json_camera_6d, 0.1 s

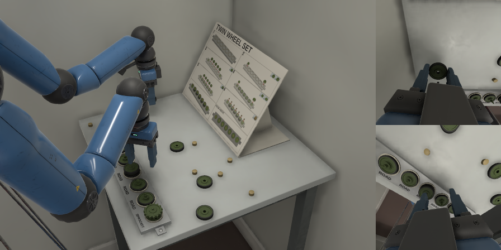R -129 98 1109, 4 81 59, 96 13 -24, 55. L -133 -96 1370, 4 80 59, 25 57 -78, 45. Base. Camera 1596, -4 -81 -59
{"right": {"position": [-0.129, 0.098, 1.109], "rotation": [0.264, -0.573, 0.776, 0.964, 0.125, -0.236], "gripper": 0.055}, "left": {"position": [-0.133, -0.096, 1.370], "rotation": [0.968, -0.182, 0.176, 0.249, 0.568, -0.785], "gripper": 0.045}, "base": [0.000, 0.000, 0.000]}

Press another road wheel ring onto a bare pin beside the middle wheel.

{"right": {"position": [-0.096, 0.099, 1.103], "rotation": [0.264, -0.574, 0.775, 0.964, 0.123, -0.237], "gripper": 0.060}, "left": {"position": [-0.150, -0.070, 1.333], "rotation": [0.991, -0.105, 0.081, 0.128, 0.580, -0.804], "gripper": 0.035}, "base": [0.000, 0.000, 0.000]}
